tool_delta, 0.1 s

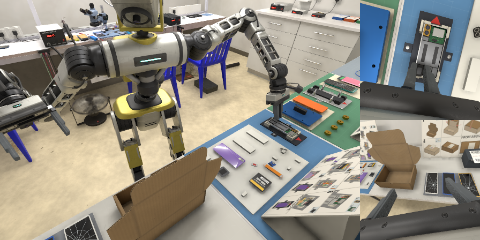R -350 358 364, 65 52 -55, -62 -5 -78, 110. L 462 561 745, 19 94 -27, -81 0 -59, 16. Base. Camera 609, 0 62 79, 100 0 0

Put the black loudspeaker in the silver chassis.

L500501503500500500498 B500500500
